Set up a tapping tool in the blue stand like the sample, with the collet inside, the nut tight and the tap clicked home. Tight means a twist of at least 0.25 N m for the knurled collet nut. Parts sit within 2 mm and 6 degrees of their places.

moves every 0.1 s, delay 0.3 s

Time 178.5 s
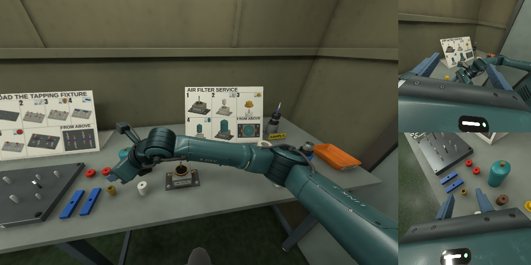C533 R437580319424562518523500597051e555561310 L435515293567508574573512433110e381583246 E500533

R494519503
R497509501
hold
hold
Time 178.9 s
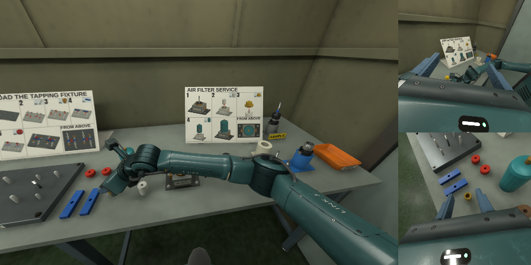C533 R428593319423562515519500598051e545566307 L435515293567508574573512433110e381583246 E500533

hold
hold
R498504501e499498500
R495509502
R493515503
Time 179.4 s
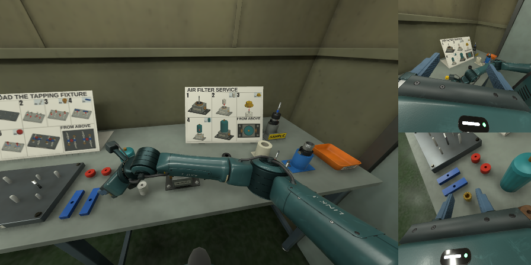C533 R427594319423562516520500598051e544567306 L435515293567508574573512433110e381583246 E500533

R491519504
R492516503
R495510501
R498505501
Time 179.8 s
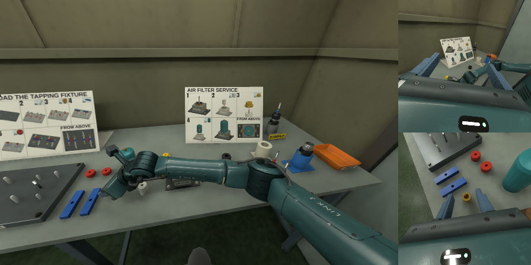C533 R425599320423562516520500598051e543568306 L435515293567508574573512433110e381584246 E500533

hold
hold
hold
R501500500500500500460
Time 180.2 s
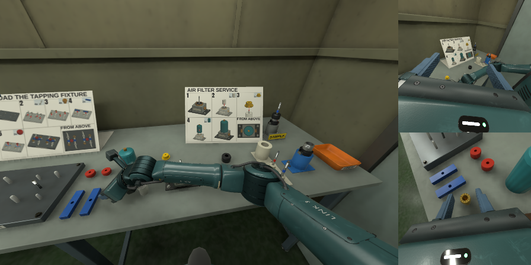C533 R423603321423562516520500598051e540570304 L435515293567508574573512433110e381584246 E500533

R501500499500500500460
R501500499500500500460
R500500500500500500463
R500500500
R500499500
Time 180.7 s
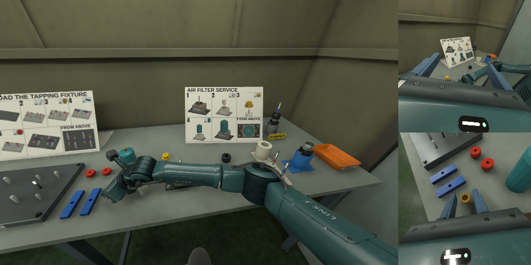C533 R423603320423562516519500598033e540571304 L435515293567508574573512433110e381584246 E500533

R500493500
R502485500
R511476502500502500500
R523470505500505500500
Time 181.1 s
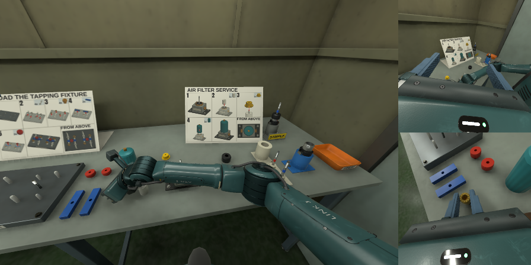C533 R423603320423562516520500598024e541571304 L435515293567508574573512433110e381584246 E500533

R538472508500508500500
R548477510500510500500
R552480511500511500500
R552481511499511500500
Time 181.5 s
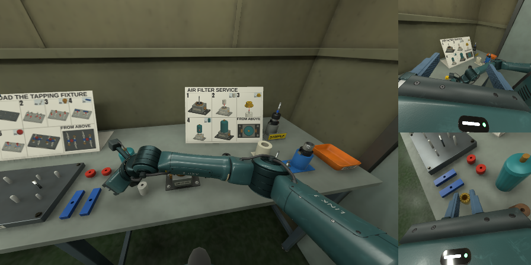C533 R430592322424562520524499597024e545567307 L435515293567508574573512433110e381584246 E500533

R552481511500511500500
R553481511500511500500e543492497
R553481511500511500500e543489495
R553481511500511500500e544490492
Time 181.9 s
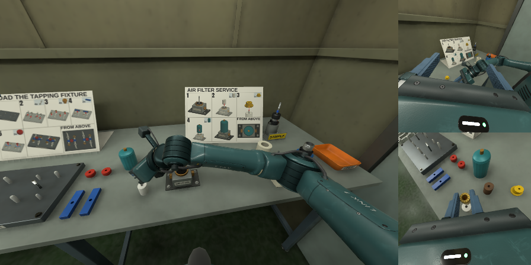C533 R452583327428562531540500592024e564565309 L435515293567508574573512433110e381584246 E500533

R553482511499511500500e543491489
R554484511499511500500e541491486
R555486512500511500500e540490483
R555488512500511500500
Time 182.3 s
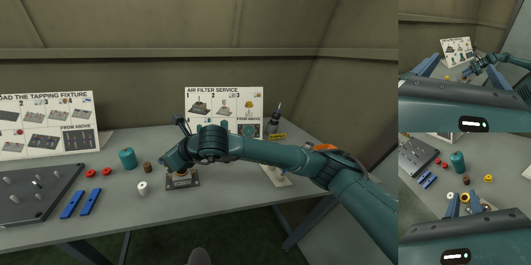C533 R475575331434561543554500584024e582561307 L435515293567508574573512433110e381584246 E500533

R556491513500512500500
R556494513500512499500
R557496513500512499500
R556498513500511500500
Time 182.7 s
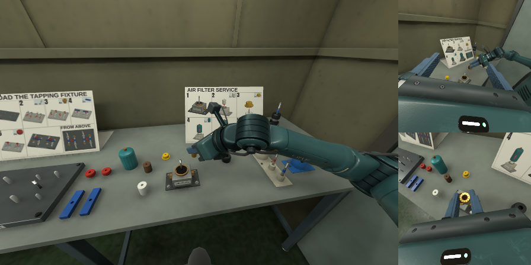C533 R499569337442561553567500574024e600557299 L435515293567508574573512433110e381583246 E500533

R556500513500511500500e532493466
R556501513500512500500e531491464
R557500512500512500500
R557501512500511500500
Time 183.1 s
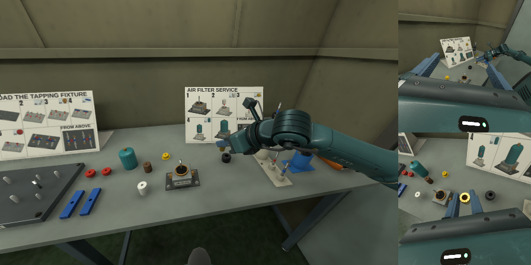C533 R523568343452562562579500561024e616556287 L435515293567508574573512433110e381583246 E500533

R557502512500511500500
R557501511500512500500
R557501510500512500500
R557501509500512500500
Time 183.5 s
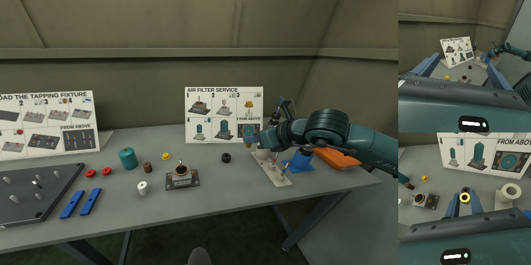C533 R548568348463562570588500547024e628552271 L435515293567508574573512433110e381583246 E500533

R557501509500512500500
R557501509500512500500
R558501508500512500500
R557501508500512500500
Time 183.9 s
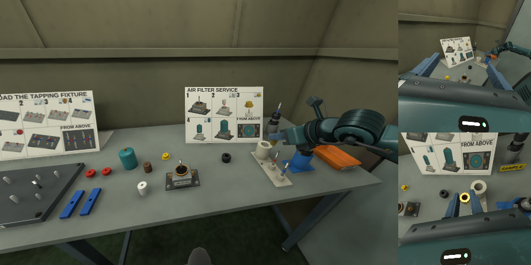C533 R573569353476562575595500530024e634548257 L435515293567508574573512433110e381583246 E500533

R553501507500511500500
R547501506500510500500
R535501504500507500500
R522500503500504500500
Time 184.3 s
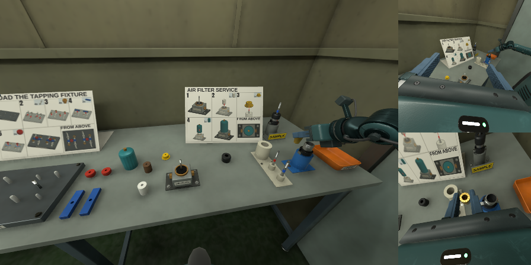C533 R598570356489562578599500513024e637545247 L435515293567508574573512433110e381583246 E500533

R510500502
R503500501500501499500
R500500500
hold
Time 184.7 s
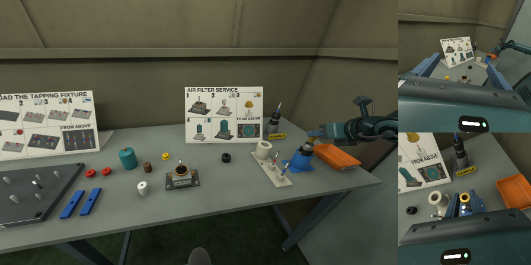C533 R611570358496562578600500505024e637544244 L435515293567508574573512433110e381583246 E500533

hold
R500502500
R501506500
R501510500
R500511500
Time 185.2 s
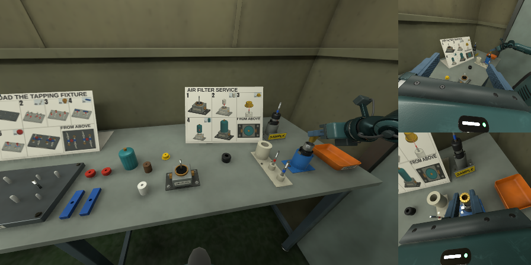C533 R611570358497562578600499504024e637544244 L435515293567508574573512433110e381583246 E500533

R500511500
R500511500
R500510500
R500508500
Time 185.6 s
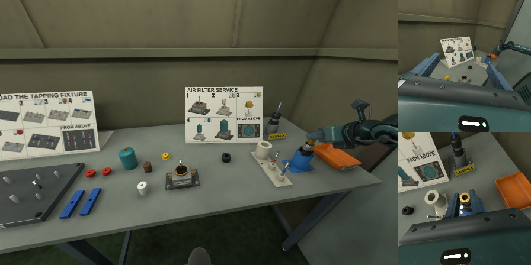C533 R611574358497562578600500504024e637544244 L435515293567508574573512433110e381583246 E500533

hold
R500501500
hold
hold
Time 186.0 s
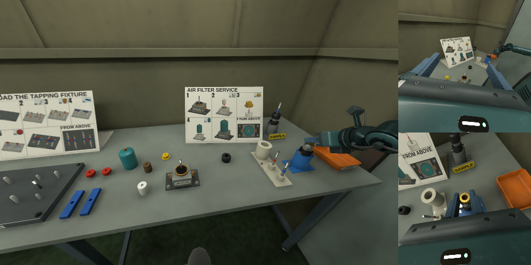C533 R611578358497562578600499504024e637544244 L435515293567508574573512433110e381583246 E500533

R500499500500500500540
R500499500501500500540
R500500500501500501540
R500501499500500500532
hold
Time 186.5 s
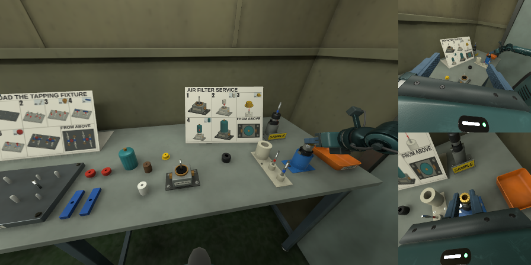C533 R611578358497562578600499504025e637544244 L435515293567508574573512433110e381583246 E500533

hold
hold
hold
R500497498
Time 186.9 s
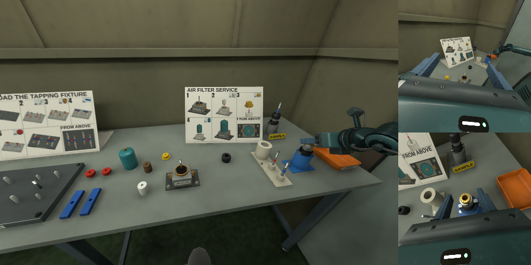C533 R611578358497562579600500504061e637544244 L435515293567508574573512433110e381583246 E500533

R500493494
R496486488499499500500
R489479482497496498500
R475483485493490495500
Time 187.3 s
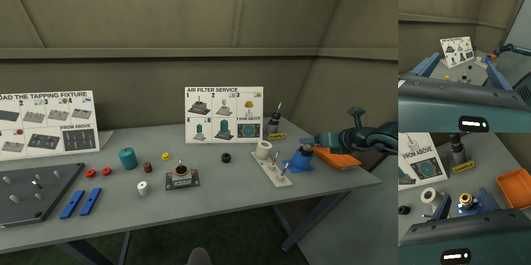C533 R611577358497562579600500504066e637544243 L435515293567508574573512433110e381583246 E500533

R458495497488484492500
R448507507485480490500e492515551
R445510511484478489500
R446509510485478489500
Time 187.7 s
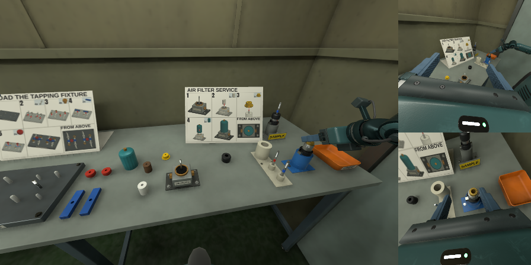C533 R604570352493567574599495514066e638542241 L435515293567508574573512433110e381583246 E500533

R446511509485479490500
R448512509486480490500
R449514509486480490500
R451518509486480490500
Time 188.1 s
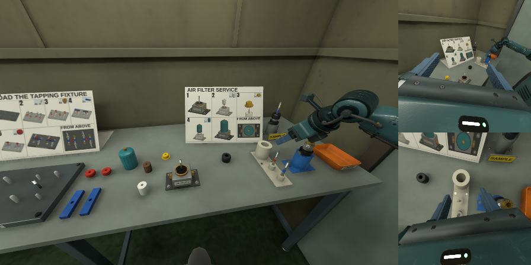C533 R580574356485584552587487547066e632548264 L435515293567508574573512433110e381583246 E500533

R453521509486481490500
R454525508487482490500
R456528508488482491500
R460529508489483492500
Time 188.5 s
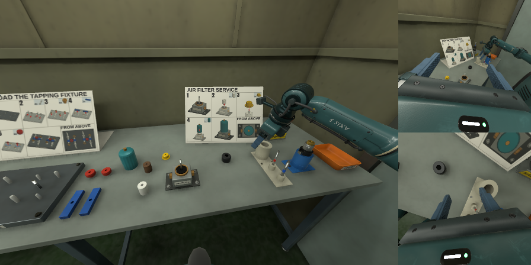C533 R559582359486595528567488573066e617550287 L435515293567508574573512433110e381583246 E500533

R464528508490485492500
R471522506492488494500
R481514504495492496500
R490508501497496498500
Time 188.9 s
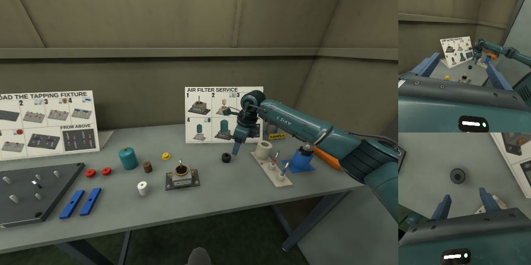C533 R540594363495600507544496590066e596551303 L435515293567508574573512433110e381583246 E500533

hold
hold
hold
R500505501
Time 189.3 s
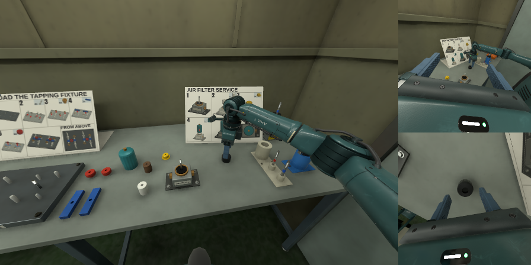C533 R533599364500600499534501594066e583552308 L435515293567508574573512433110e381583246 E500533

R500512501
R500519501
R501522501
R500519501
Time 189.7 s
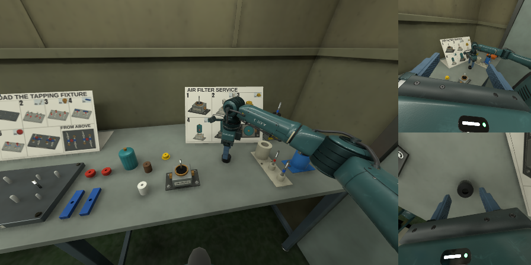C533 R533601364500600500535500594066e583552308 L435515293567508574573512433110e381583246 E500533

R500513501
hold
hold
R500500499
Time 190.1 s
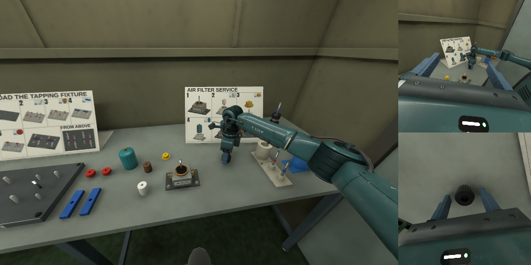C533 R533609364500600499535501594066e582556308 L435515293567508574573512433110e381583246 E500533

hold
hold
R500500500500500500460
R500500500500500500460
